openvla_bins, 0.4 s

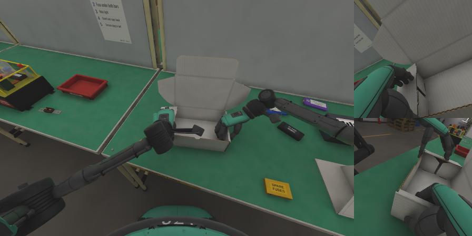R 204 92 573, -12 86 50, -99 -14 0, 3, tips 19 38 123, 23 56 124, 4 56 122, -12 58 120, -28 59 109. L -23 34 550, 7 42 90, 6 90 -43, 88, tips 15 5 125, 22 -99 125, 4 -98 125, -13 -100 122, -28 -98 106. Base. Head 0 46. Camera 529, 0 -64 -77

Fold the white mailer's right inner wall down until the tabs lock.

128 129 130 128 128 128 24 127 113 132 130 136 130 128 132 129 128 130 128 127 131 128 128 128 128 128 128 128 194 128 128 127 128 128 128 128 128 128 128 128 128 128 128 128 128 128 128 128 128
